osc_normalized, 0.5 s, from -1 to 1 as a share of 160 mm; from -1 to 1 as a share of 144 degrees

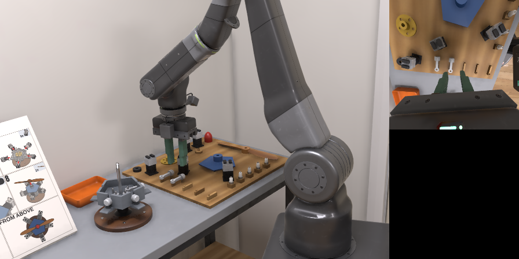R 447 -159 905, 0 1 -100, -98 22 1, 29. Base. Camera -26 988 1424, 32 -89 -33, -94 -32 -6

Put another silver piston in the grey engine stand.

[-0.018, -0.154, -0.100, -0.001, -0.001, -0.063, 0.48, 0.000, 0.000, 0.000]
